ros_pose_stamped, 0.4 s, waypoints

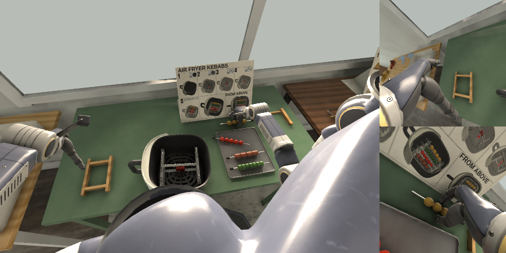R 480 -328 819, -1 0 -100, 94 -35 0, 36, tips 15 21 125, 24 72 125, 6 72 125, -10 40 66, -21 39 60. L 503 402 1073, 0 0 -100, -97 -25 0, 96, tips 17 30 115, 23 -122 116, 4 -123 122, -14 -122 116, -34 -117 93. Base. Camera 79 195 1573, 53 -29 -80, -48 -88 0
right_pose: {position: {x: 0.4799, y: -0.3276, z: 0.8187}, orientation: {x: -0.822, y: -0.570, z: 0.003, w: 0.001}}
right_gripper: {position: 0.0361}
right_thumb: {thumb_x: 0.0151, thumb_y: 0.0210, thumb_z: 0.1247}
right_index: {index_x: 0.0241, index_y: 0.0719, index_z: 0.1254}
right_middle: {middle_x: 0.0063, middle_y: 0.0723, middle_z: 0.1252}
right_ring: {ring_x: -0.0096, ring_y: 0.0399, ring_z: 0.0662}
right_little: {little_x: -0.0212, little_y: 0.0394, little_z: 0.0597}
left_pose: {position: {x: 0.5026, y: 0.4022, z: 1.0732}, orientation: {x: 0.790, y: -0.613, z: 0.001, w: 0.001}}
left_gripper: {position: 0.0960}
left_thumb: {thumb_x: 0.0172, thumb_y: 0.0304, thumb_z: 0.1146}
left_index: {index_x: 0.0233, index_y: -0.1225, index_z: 0.1160}
left_middle: {middle_x: 0.0043, middle_y: -0.1228, middle_z: 0.1217}
left_ring: {ring_x: -0.0140, ring_y: -0.1223, ring_z: 0.1157}
left_little: {little_x: -0.0342, little_y: -0.1166, little_z: 0.0930}
base: {forward: 0.0000, left: 0.0000, turn_left: 0.000}

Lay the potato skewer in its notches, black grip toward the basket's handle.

right_pose: {position: {x: 0.4801, y: -0.3277, z: 0.8190}, orientation: {x: -0.822, y: -0.570, z: 0.003, w: 0.000}}
right_gripper: {position: 0.0234}
right_thumb: {thumb_x: 0.0152, thumb_y: 0.0283, thumb_z: 0.1247}
right_index: {index_x: 0.0241, index_y: 0.0657, index_z: 0.1255}
right_middle: {middle_x: 0.0063, middle_y: 0.0661, middle_z: 0.1252}
right_ring: {ring_x: -0.0096, ring_y: 0.0399, ring_z: 0.0663}
right_little: {little_x: -0.0207, little_y: 0.0394, little_z: 0.0598}
left_pose: {position: {x: 0.5025, y: 0.4023, z: 1.0732}, orientation: {x: 0.790, y: -0.613, z: 0.001, w: 0.001}}
left_thumb: {thumb_x: 0.0171, thumb_y: 0.0315, thumb_z: 0.1141}
left_index: {index_x: 0.0231, index_y: -0.1240, index_z: 0.1141}
left_middle: {middle_x: 0.0045, middle_y: -0.1223, middle_z: 0.1221}
left_ring: {ring_x: -0.0140, ring_y: -0.1221, ring_z: 0.1158}
left_little: {little_x: -0.0342, little_y: -0.1167, little_z: 0.0931}
base: {forward: 0.0001, left: 0.0000, turn_left: 0.000}
